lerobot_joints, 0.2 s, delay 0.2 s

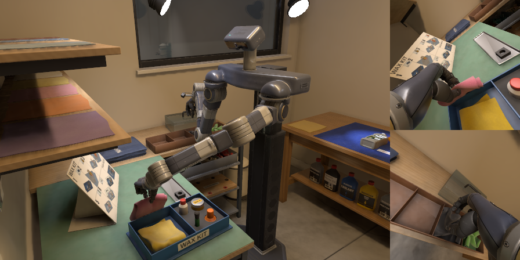R joints 86 25 19 122 -3 -109 -11, 27 -573 1004, 0 0 -100, -12 -99 0, 36, tips 15 21 124, 24 72 126, 6 72 125, -10 41 66, -21 39 60. L joints 17 87 -122 33 -15 66 86, 627 93 937, 1 -15 -99, -5 99 -15, 2, tips 15 -36 125, 22 -54 126, 5 -52 126, -10 -43 56, -22 -42 51. Torso joints 616. Base. Camera 955 988 1576, -49 -80 -35, -85 53 -3
{"right_j1.pos": 86.0, "right_j2.pos": 24.6, "right_j3.pos": 19.1, "right_j4.pos": 122.0, "right_j5.pos": -2.6, "right_j6.pos": -108.8, "right_j7.pos": -10.9, "right_grip.pos": 37, "right_thumb_x.pos": 15.1, "right_thumb_y.pos": 21.4, "right_thumb_z.pos": 124.1, "right_index_x.pos": 23.6, "right_index_y.pos": 72.3, "right_index_z.pos": 125.6, "right_middle_x.pos": 6.5, "right_middle_y.pos": 72.5, "right_middle_z.pos": 125.1, "right_ring_x.pos": -9.9, "right_ring_y.pos": 40.7, "right_ring_z.pos": 65.7, "right_little_x.pos": -21.3, "right_little_y.pos": 39.3, "right_little_z.pos": 59.8, "left_j1.pos": 17.0, "left_j2.pos": 87.0, "left_j3.pos": -121.7, "left_j4.pos": 32.7, "left_j5.pos": -14.9, "left_j6.pos": 66.3, "left_j7.pos": 85.8, "left_grip.pos": 2, "left_thumb_x.pos": 14.9, "left_thumb_y.pos": -35.9, "left_thumb_z.pos": 124.7, "left_index_x.pos": 22.2, "left_index_y.pos": -53.8, "left_index_z.pos": 126.4, "left_middle_x.pos": 4.7, "left_middle_y.pos": -51.6, "left_middle_z.pos": 125.6, "left_ring_x.pos": -9.8, "left_ring_y.pos": -42.7, "left_ring_z.pos": 56.1, "left_little_x.pos": -22.0, "left_little_y.pos": -42.0, "left_little_z.pos": 51.0, "t1.pos": 616.2, "forward.pos": 0.0, "left.pos": 0.0, "turn_left.pos": 0.0}

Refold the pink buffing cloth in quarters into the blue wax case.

{"right_j1.pos": 86.0, "right_j2.pos": 24.6, "right_j3.pos": 19.1, "right_j4.pos": 122.0, "right_j5.pos": -2.6, "right_j6.pos": -108.8, "right_j7.pos": -10.9, "right_grip.pos": 37, "right_thumb_x.pos": 15.2, "right_thumb_y.pos": 21.3, "right_thumb_z.pos": 124.1, "right_index_x.pos": 23.6, "right_index_y.pos": 72.3, "right_index_z.pos": 125.6, "right_middle_x.pos": 6.5, "right_middle_y.pos": 72.5, "right_middle_z.pos": 125.1, "right_ring_x.pos": -10.0, "right_ring_y.pos": 40.6, "right_ring_z.pos": 65.2, "right_little_x.pos": -21.1, "right_little_y.pos": 39.4, "right_little_z.pos": 59.9, "left_j1.pos": 20.0, "left_j2.pos": 83.8, "left_j3.pos": -120.7, "left_j4.pos": 29.2, "left_j5.pos": -14.9, "left_j6.pos": 70.0, "left_j7.pos": 81.0, "left_grip.pos": 0, "left_thumb_x.pos": 17.9, "left_thumb_y.pos": -63.5, "left_thumb_z.pos": 113.4, "left_index_x.pos": 19.7, "left_index_y.pos": -37.1, "left_index_z.pos": 119.2, "left_middle_x.pos": 5.4, "left_middle_y.pos": -38.8, "left_middle_z.pos": 118.4, "left_ring_x.pos": -9.9, "left_ring_y.pos": -42.9, "left_ring_z.pos": 56.0, "left_little_x.pos": -21.7, "left_little_y.pos": -42.0, "left_little_z.pos": 50.9, "t1.pos": 616.2, "forward.pos": 0.0, "left.pos": 0.1, "turn_left.pos": 0.0}
